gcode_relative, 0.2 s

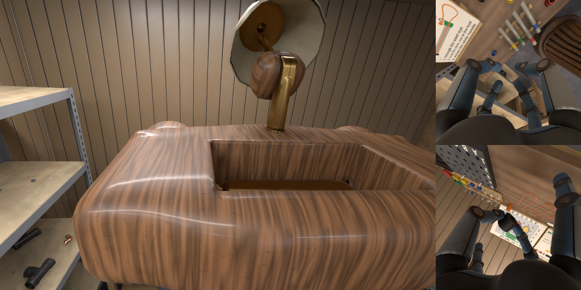R 531 13 170, 74 -28 -61, 45 88 15, 31, tips 0 -25 179, 120 0 176, 0 25 179, -120 0 176. L 558 438 322, 0 0 -100, 0 -100 0, 45, tips 0 33 179, 33 0 179, 0 -32 179, -33 0 178. Base. Camera -385 172 1127, 92 -10 -39, -8 -100 5

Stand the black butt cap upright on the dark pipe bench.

T1 G91 G1 X-8.0 Y9.4 Z-3.5 A-6.6 B-3.3 C9.8 S16.0
T2 G91 G1 X0.0 Y0.0 Z0.0 A0.0 B0.0 C0.0 S45.8
